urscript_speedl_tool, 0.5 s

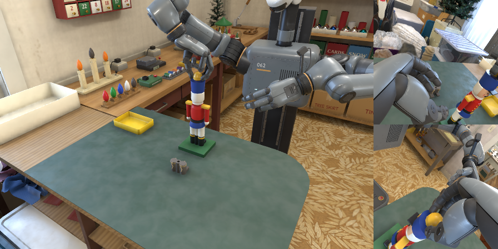R 31 313 845, 1 100 1, 98 -1 -21, 22, tips 17 28 123, 25 67 124, 6 67 125, -13 42 57. L 196 358 754, -66 53 54, 64 1 77, 36, tips 17 -20 123, 26 -73 125, 6 -73 124, -13 -41 66. Camera 604, -1 51 86, 100 1 0

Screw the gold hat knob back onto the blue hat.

speedl(in_tool([0.001, 0.003, 0.000, 0.00, 0.00, 1.37]), a=5) # right
rq_move(236) # right
set_thumb([0.000, 0.000, 0.000]) # right
set_index([0.000, 0.000, 0.000]) # right
set_middle([0.000, 0.000, 0.000]) # right
set_ring([0.000, 0.000, 0.000]) # right
speedl(in_tool([0.000, 0.000, 0.000, 0.00, 0.00, 0.00]), a=5) # left
rq_move(159) # left
set_thumb([0.000, 0.000, 0.000]) # left
set_index([0.000, 0.000, 0.000]) # left
set_middle([0.000, 0.000, 0.000]) # left
set_ring([0.000, 0.000, 0.000]) # left
